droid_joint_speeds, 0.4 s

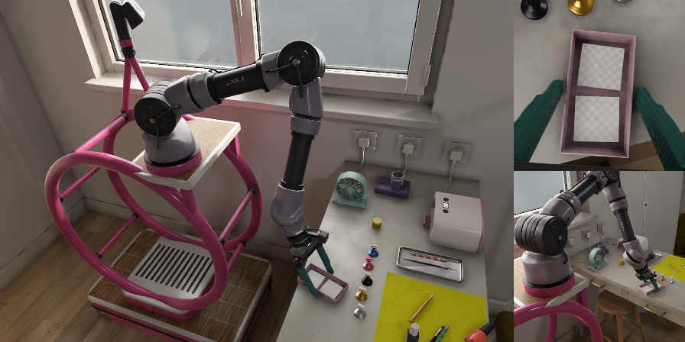R joints -14 68 -28 122 -11 -42 -121, 746 -220 761, 46 -15 -87, -30 -95 1, 80. Camera 909 -921 1694, -35 73 -59, 92 38 -8

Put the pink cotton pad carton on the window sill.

[-0.01, 0.01, 0.00, 0.01, 0.04, -0.04, 0.00, 0.07]
